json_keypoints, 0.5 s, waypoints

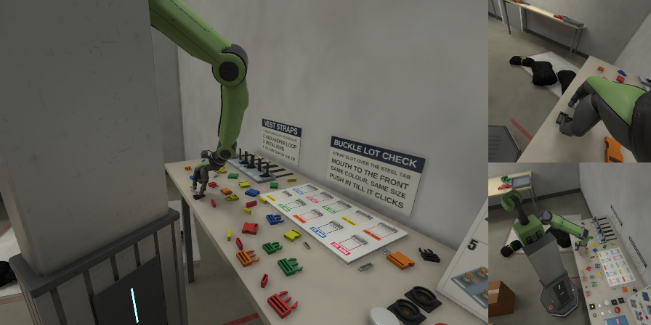R 82 -427 38, 9 27 -96, 94 -34 0, 24, tips 15 19 124, 15 74 126, 6 43 74, -10 40 66. Base. Camera -553 174 439, 54 -78 -32, -82 -57 1
{"arm": {"points": [71.2, -460.2, 153.1, 61.6, -420.0, 38.2, 103.3, -434.9, 38.1], "thumb": [14.8, 19.4, 124.5], "index": [15.0, 74.0, 125.5], "middle": [6.2, 43.5, 73.9], "ring": [-9.9, 40.0, 66.2]}, "base": [0.0, 0.0, 0.000]}

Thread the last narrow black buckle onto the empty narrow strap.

{"arm": {"points": [73.8, -451.4, 133.3, 61.8, -418.9, 16.3, 103.2, -434.5, 16.1], "thumb": [14.6, 19.8, 124.9], "index": [14.8, 74.2, 125.5], "middle": [6.2, 43.5, 74.0], "ring": [-9.9, 40.0, 66.3]}}
